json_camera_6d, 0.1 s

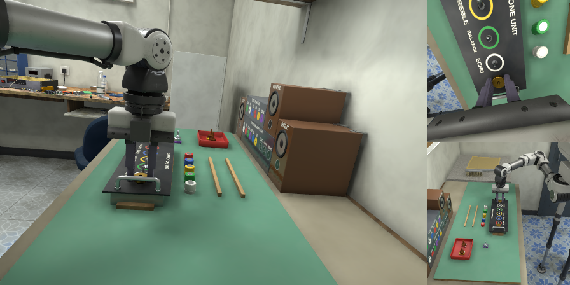R -137 61 489, -12 96 27, 98 8 17, 24. Base. Camera 272, 12 -95 -27
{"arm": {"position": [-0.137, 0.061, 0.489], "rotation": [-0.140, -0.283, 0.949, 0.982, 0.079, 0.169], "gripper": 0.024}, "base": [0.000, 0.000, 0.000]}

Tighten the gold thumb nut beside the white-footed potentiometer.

{"arm": {"position": [-0.138, 0.061, 0.490], "rotation": [0.338, -0.214, 0.917, 0.933, 0.206, -0.295], "gripper": 0.000}, "base": [0.000, 0.000, 0.000]}
